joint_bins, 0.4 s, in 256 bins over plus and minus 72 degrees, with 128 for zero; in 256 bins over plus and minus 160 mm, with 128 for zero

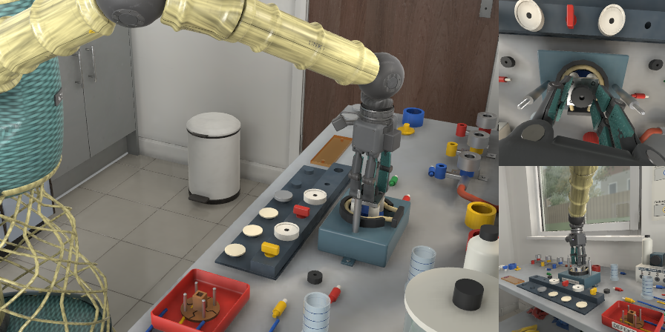R joints 123 28 33 76 -48 -65 -119, 901 -300 120, 0 0 -100, 62 79 0, 44. Torso joints 553. Camera 680 -1482 747, -1 90 -45, 100 2 1

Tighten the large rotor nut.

126 131 134 128 123 125 98 56 128
